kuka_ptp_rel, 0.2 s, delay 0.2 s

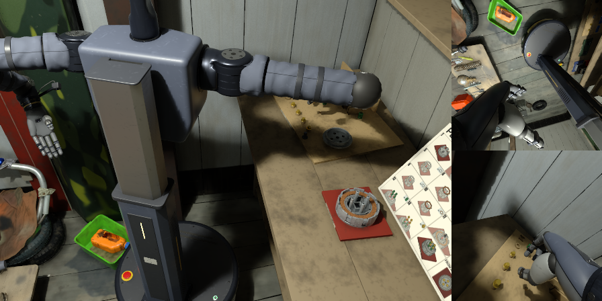R joints 86 91 -117 100 -25 23 95, 467 -419 913, 24 19 -95, 76 57 31, 14, tips 15 26 125, 15 67 125, 6 43 74, -10 40 66, -22 39 60. L joints 75 122 -127 118 105 -81 37, 12 377 912, -63 -77 -9, -1 -11 99, 96, tips 15 12 123, 21 -106 124, 4 -106 125, -13 -107 122, -28 -104 102. Torso joints 733. Base. Camera -802 -437 1798, 70 19 -69, 25 -97 -1

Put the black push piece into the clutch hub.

R: PTP_REL {A1 -1.58, A2 4.68, A3 2.97, A4 5.39, A5 -13.74, A6 4.87, A7 8.67}
R: GRIP(13.6)
L: PTP_REL {A1 0.18, A2 -0.43, A3 -0.27, A4 -0.22, A5 0.07, A6 0.16, A7 0.17}
SET_torso({t1 1.4})
